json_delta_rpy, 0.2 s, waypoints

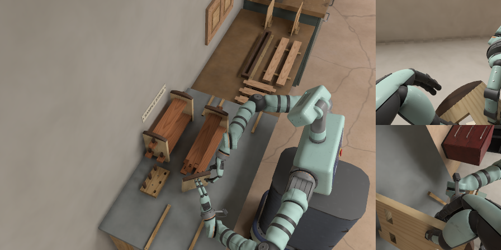R 485 288 960, 68 43 -59, -66 70 -26, 9, tips 14 29 104, 17 51 105, 2 51 105. L 491 361 1001, 72 -70 1, -9 -11 -99, 62, tips 12 -2 104, 18 -76 106, 4 -77 105. Base. Camera 209 999 2363, 27 -54 -80, -91 -42 -3

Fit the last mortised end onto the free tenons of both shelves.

{"right": {"position": {"x": 3.2, "y": 0.3, "z": 1.7}, "rotation": {"roll": 2.9, "pitch": 2.9, "yaw": -4.0}, "grip": 0.00, "thumb": {"thumb_x": 4.3, "thumb_y": 31.9, "thumb_z": -17.0}, "index": {"index_x": 0.1, "index_y": -23.9, "index_z": -11.5}, "middle": {"middle_x": 1.5, "middle_y": -11.8, "middle_z": -5.6}}, "left": {"position": {"x": 5.7, "y": -1.1, "z": 4.7}, "rotation": {"roll": 1.2, "pitch": -3.1, "yaw": -3.6}, "grip": 0.69, "thumb": {"thumb_x": 1.0, "thumb_y": -4.5, "thumb_z": 1.0}, "index": {"index_x": 0.0, "index_y": 2.0, "index_z": 0.0}, "middle": {"middle_x": 0.0, "middle_y": 4.0, "middle_z": 0.0}}}
